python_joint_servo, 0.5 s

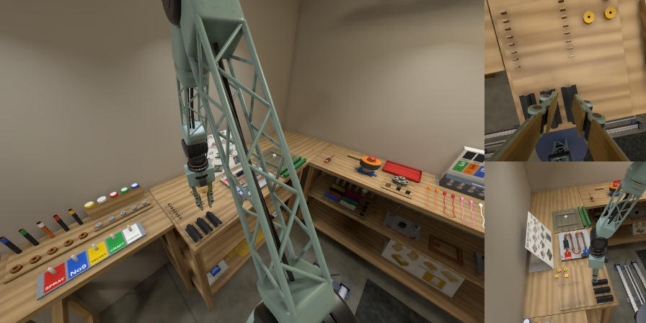R joints 14 31 126 -2 22 8, 613 -154 111, 1 -2 -100, -34 -94 1, 32. Torso joints 158. Base. Camera 43 146 759, 60 -60 -53, -71 -71 0
arm.servo_j([0.250, 0.549, 2.203, -0.039, 0.376, 0.135])
arm.gripper.move(0.032)
torso.move(0.158)
base.move(0.000, 0.000, 0.000)

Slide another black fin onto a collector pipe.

arm.servo_j([0.091, 0.541, 2.312, 0.011, 0.291, -0.063])
